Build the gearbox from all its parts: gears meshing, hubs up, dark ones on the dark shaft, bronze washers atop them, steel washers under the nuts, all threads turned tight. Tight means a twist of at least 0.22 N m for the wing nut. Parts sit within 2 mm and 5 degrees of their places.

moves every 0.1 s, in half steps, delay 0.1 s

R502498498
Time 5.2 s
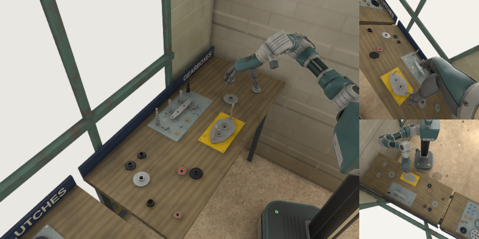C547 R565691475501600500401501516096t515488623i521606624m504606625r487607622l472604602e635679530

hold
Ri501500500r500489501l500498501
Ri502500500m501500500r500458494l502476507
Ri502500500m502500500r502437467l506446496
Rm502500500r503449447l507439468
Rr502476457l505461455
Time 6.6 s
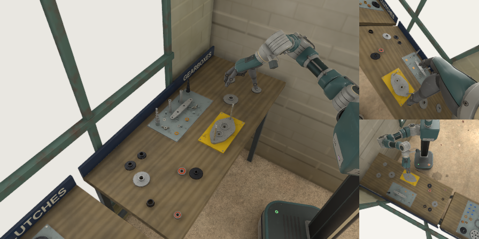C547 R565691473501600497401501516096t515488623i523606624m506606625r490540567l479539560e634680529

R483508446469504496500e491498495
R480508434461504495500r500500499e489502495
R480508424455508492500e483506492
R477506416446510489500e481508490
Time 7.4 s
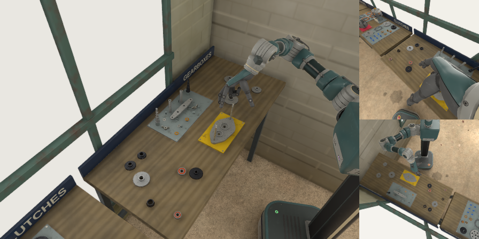C547 R556693444510580441405526519096t515488623i523606624m506606625r490540566l479539560e626680525

R461472400416530458500e467516480
R452466407411534451500e467514478
R441462417408538443500e467512476
R429462430408542437500e464514472
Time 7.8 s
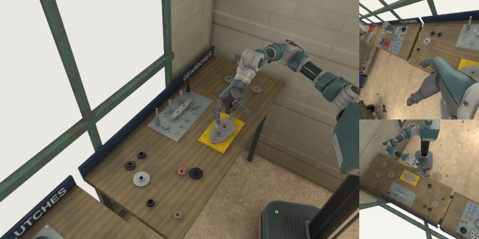C547 R548686423510532406421560513096t515488623i523606624m506606625r490540566l479539560e619682521

R417464446405544429500e464520472
R403472464402548424500e464522470
R391484483399550418500e464522466
R381502503399550416500e466524466
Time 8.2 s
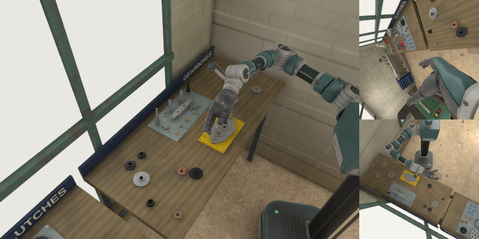C547 R530677411480470407458589481096t515488623i523606624m506606625r490540566l479539560e612685515

R377518517397552414500
R391524518404546423500
R424520503424534441500
R452508488444524459500
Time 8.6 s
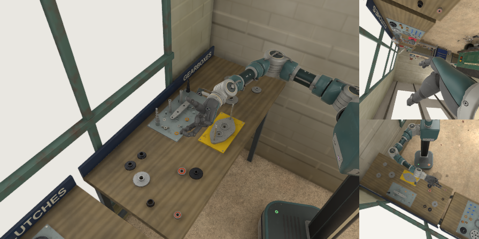C547 R505678415429447454491571431096t515488623i523606624m506606625r490540566l479539560e604688507

R469502478460518467500e475498465
R472508473466516468500e477500465
R472522473469516464500e477502463
R474534471473516461500e477500461
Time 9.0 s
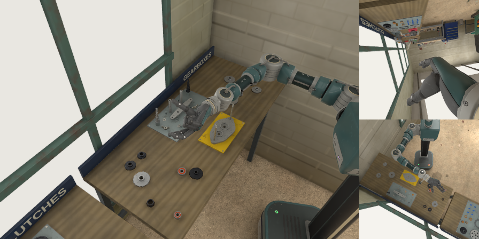C547 R496680414411457482495547412096t515488623i523606624m506606625r490540566l479539560e599688500

R482538472477516461500e477498461
R488544469481514458500e481500464
R494548465483512458500e481494460
R497548462482512454500e483490460
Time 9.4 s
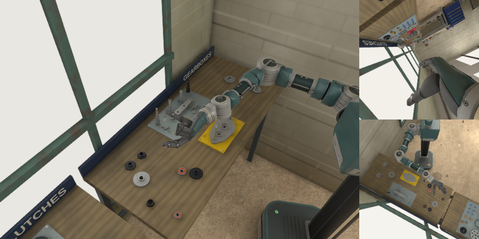C547 R491688409402481497496533406096t515488623i523606624m506606625r490540566l479539560e595688493

R497548476475520449500e483490460
R491554509462534436500
R487566544448548426500
R494572561442556419500e497504488
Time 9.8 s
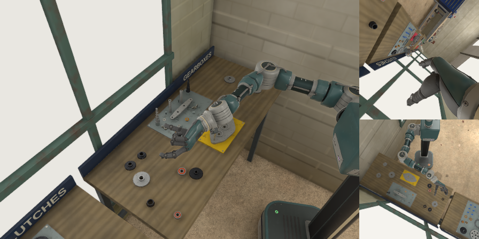C547 R489700406402518512492518402096t515488623i523606624m506606625r490540566l479539560e592687485

R507572558440558421500e495502489
R520562546444556426500e499502494
R528556533449552434500e495508491
R533546522456546439500e497508492
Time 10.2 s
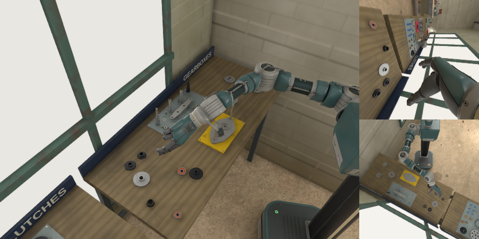C547 R490716418435572525456492410096t515488623i523606624m506606625r490540566l479539560e591688484

R534538514463540446500e497508492
R533526506468534454500e495506491
R531522502473530459500e499506494
R526514501478524466500
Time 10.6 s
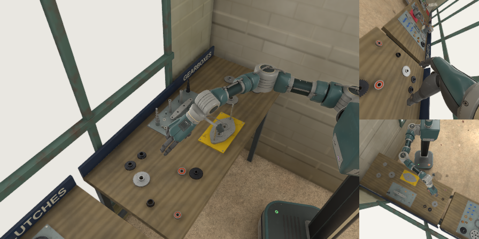C547 R498726422475596515429492430096t515488623i523606624m506606625r490540566l479539560e591689483

R520508500485518474500
R516504498490512483500
R510504499495508491500
R506502499
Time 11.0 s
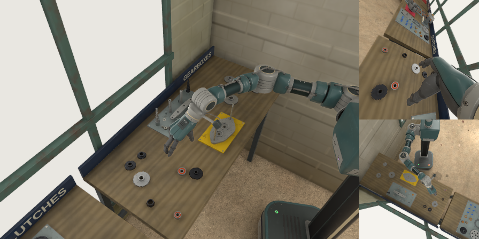C547 R503728422495600505420499441096t515488623i523606624m506606625r490540566l479539560e591690482

hold
hold
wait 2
R503498496
hold
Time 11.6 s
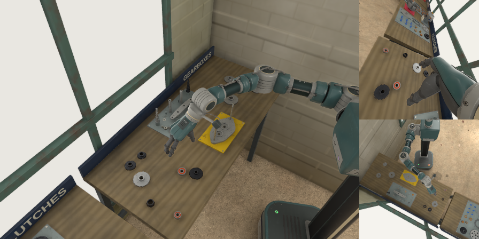C547 R504728422497600504419500442096t515488623i523606624m506606625r490540566l479539560e591690483

hold
R504498498
hold
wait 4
R502516498t500505501i500491501m500494500
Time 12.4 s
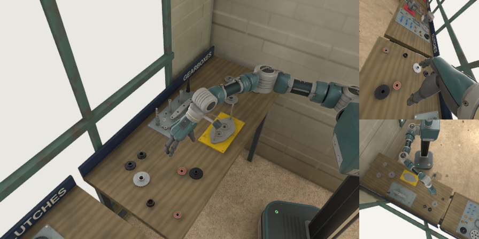C547 R504728422497600504419500442096t515488623i523606624m506606625r490540566l479539560e591690483

R502536498t500511501i500486501m500489500
R504568498t500511501i501486500m500488500
R504590498t500512500i501489500m500488500
R504608498t500512500i500488500m500488500e502552500
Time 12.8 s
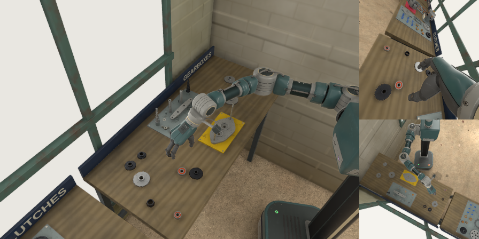C547 R504737421497600504419500442079t515499624i524590625m506595625r490540566l479539560e591693483

R504610498500498500500t500512500i500494500m500488500e501548496
R503600496t500506500i500495500m500495500e501548490
R503586496t500504500m500495500
R503562496t500503500i500497500m500498500l500500499
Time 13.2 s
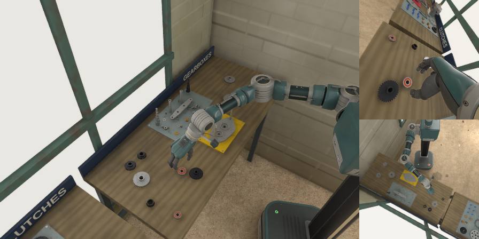C547 R504756421497600504419500441057t515510624i524582625m506583625r490540566l479539560e591703483

R504538500t501514499i499493500m500493499r500500498l500500498
R502516500t500502500i500499500m500499500r501500500l500501500
R502504500i500502500r500500501l500500501
R502500498r500500501l500500501
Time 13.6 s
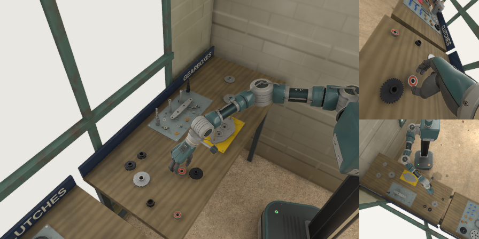C547 R504765421497600504419500441046t516518624i523578625m506579625r490540565l479539559e592708482

hold
hold
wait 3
R502514498
R502528498
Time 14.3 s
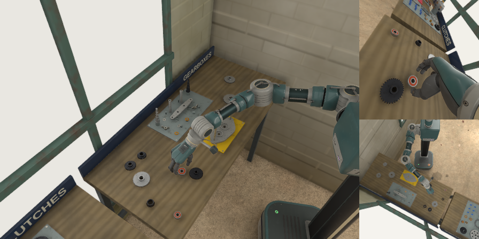C547 R504765421497600504419500441052t515514624i524580625m506580625r490540566l478539560e592708482

R504536498
R502526498
R504514498
hold
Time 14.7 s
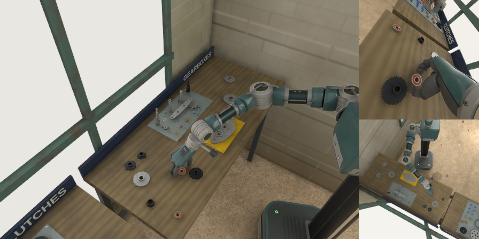C547 R504771421497600504419500441052t515514624i524580625m506580625r490540566l478539560e592711481

R502500498
R502500498
hold
Rt500506500i500495500m500495500
hold
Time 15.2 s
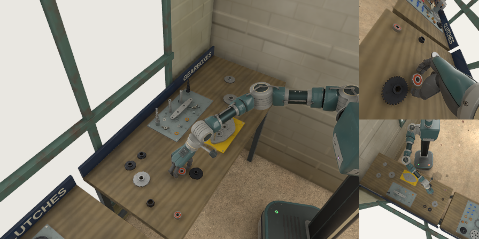C547 R504772421497600504419500441052t515514624i524580625m506580625r490540566l478539560e592712481

Ri500495500m500495500
Rt500504500i500495500m500495500
Rt500504500i500495500m500495500
R502498498i500495500m500495500
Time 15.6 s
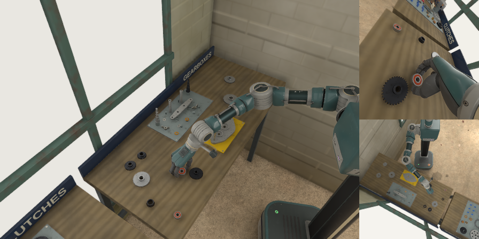C547 R504772421497600504419500441040t515520624i524574625m506574625r490540566l478539560e592712481

Rt500504500i500495500m500495500
Rt500499500i500495500m500495500
Rt500507498i500497499m500497498
Rt501522494i499492497m500492496r500500497l501500498
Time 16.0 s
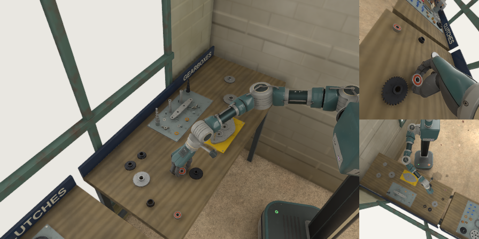C547 R504772421497600504419500441033t515520625i524569626m506569626r490540566l478539560e592712481

Rt503536488i498486496m500487494
Rt504536487i498484495m500484494r500500497l501500497
Ri498482495m499483494r500500497l501500497
Rm499482493r500500497
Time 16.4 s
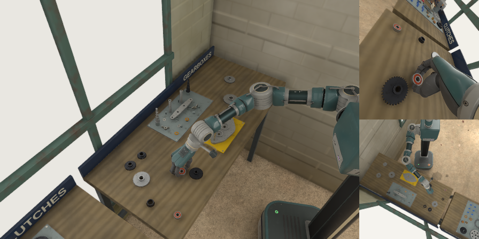C547 R504772421497600504419500441030t515525624i524569625m506569625r490540563l479539557e592712481

Rr500500497l500500498
Rr500500497l500500498
hold
R502496498r500501497l500501498
R502482498500502500500
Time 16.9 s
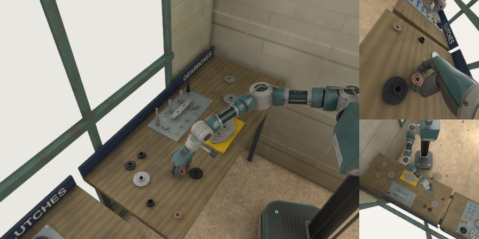C547 R504772421497600504419500441029t515525624i525569625m505569625r490540559l479539554e592712481

R504464500500504500500
R509432505500512500500r499501499l500501499e498460518
R516408516500522500500e500446530
R526392531500530500500e510438547
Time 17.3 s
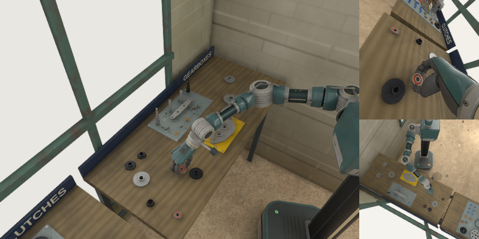C547 R505766421497600504417500444029t516525624i525569625m505569625r490541557l479540552e592708483

R540398545502532500500i497482494r500502499l500501499e522442560
R552408558502534500500e528448565
R559420567500534498500e537454570
R566430574500532498500e545460573
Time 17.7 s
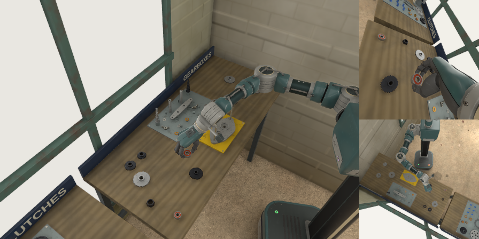C547 R512746430498600505407500463029t516525624i525569625m505569625r490542556l478542551e596696494

R570444580500532498500e549468570
R573454584502532500500e555476570
R573462588502532500500e563478571
R578476591500532498500
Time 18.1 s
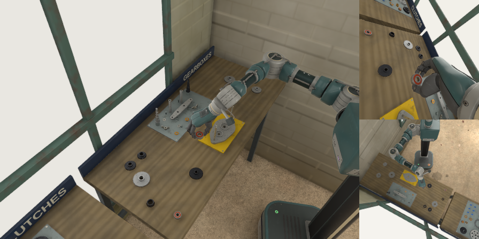C547 R525734446499600505401499485029t516525624i524569625m505569625r490543556l478542551e606689509

R580490593500534498500
R578504593500534498500
R578518589502532498500
R573538586502532498500
